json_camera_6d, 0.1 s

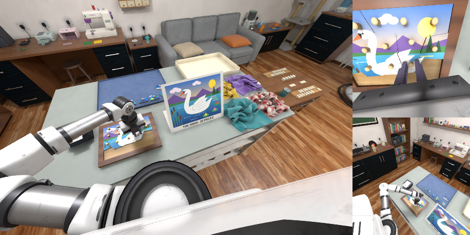R -215 88 655, 0 60 80, 86 -41 31, 19. Base. Camera 612, 0 -60 -80
{"arm": {"position": [-0.215, 0.088, 0.655], "rotation": [-0.512, -0.686, 0.517, 0.859, -0.407, 0.311], "gripper": 0.019}, "base": [0.000, 0.000, 0.000]}

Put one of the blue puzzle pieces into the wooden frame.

{"arm": {"position": [-0.216, 0.074, 0.645], "rotation": [-0.505, -0.690, 0.519, 0.863, -0.401, 0.307], "gripper": 0.019}, "base": [0.000, 0.000, 0.000]}
